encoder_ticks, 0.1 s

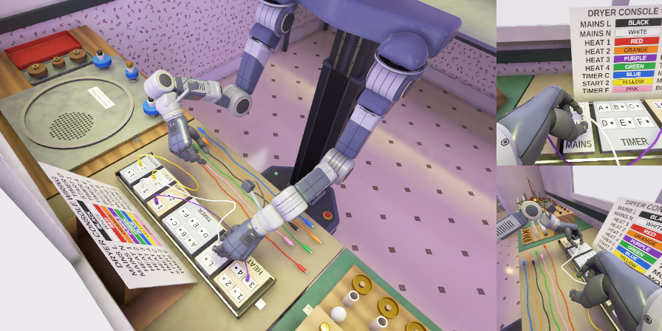R joints -3 40 13 79 46 -109 -17, 503 -71 175, -40 46 -79, 75 66 0, 15, tips 15 26 125, 15 68 125, 6 43 74, -10 40 66, -22 39 60. L joints 1 27 4 80 20 -63 20, 627 140 88, 15 -54 -83, -97 -25 -1, 8, tips 16 -31 124, 15 -63 126, 7 -44 70, -10 -41 61, -21 -40 56. Torso joints 575. Base. Camera 883 437 920, -47 -41 -78, -71 70 7
2012,2500,2199,2951,2568,812,1859,15,15,26,125,15,68,125,6,43,74,-10,40,66,-22,39,60,2059,2360,2090,2963,2281,1328,2271,8,16,-31,124,15,-63,126,7,-44,70,-10,-41,61,-21,-40,56,575,0,0,2048

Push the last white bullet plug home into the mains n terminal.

2012,2500,2199,2951,2567,812,1859,15,15,26,125,15,69,125,6,44,74,-10,40,66,-21,39,59,2059,2360,2090,2962,2281,1329,2271,8,15,-31,124,16,-63,125,6,-44,73,-10,-40,65,-21,-39,60,575,0,0,2048
